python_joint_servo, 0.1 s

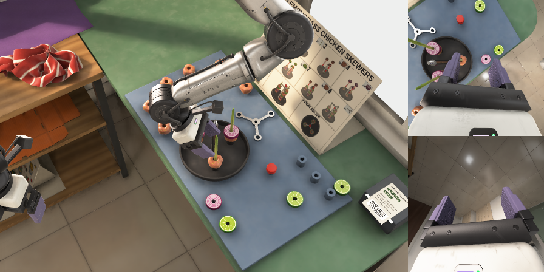R joints 75 5 -89 63 -103 83 -122, 598 19 396, 0 0 -100, 0 100 0, 94. L joints 28 55 -84 115 20 -104 -25, 286 368 222, 6 64 -76, 99 -10 0, 59. Torso joints 635. Base. Camera 917 436 1219, -54 -7 -84, -13 99 0
right.servo_j([1.311, 0.096, -1.556, 1.103, -1.798, 1.446, -2.122])
right.gripper.move(0.094)
left.servo_j([0.492, 0.961, -1.462, 2.013, 0.342, -1.811, -0.434])
left.gripper.move(0.059)
torso.move(0.635)
base.move(0.000, 0.000, 0.000)

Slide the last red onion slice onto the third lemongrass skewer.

left.servo_j([0.485, 0.871, -1.401, 1.779, 0.419, -1.739, -0.401])
